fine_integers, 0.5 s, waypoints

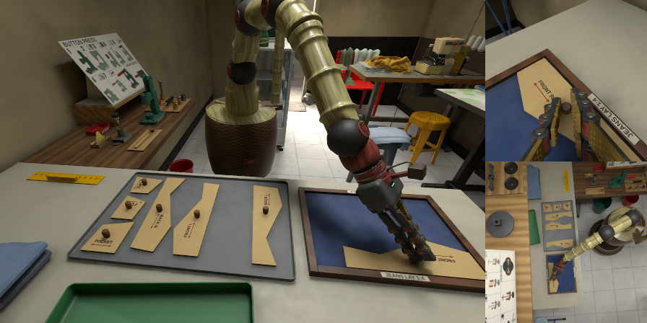R 866 193 47, 59 41 -69, 57 -82 0, 14. Camera 1080 -238 470, -81 19 -55, 23 97 -1
86629,19264,4745,-25706,-7981,-10972,1381

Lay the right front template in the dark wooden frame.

87063,19372,4545,-25781,-7761,-11002,2701
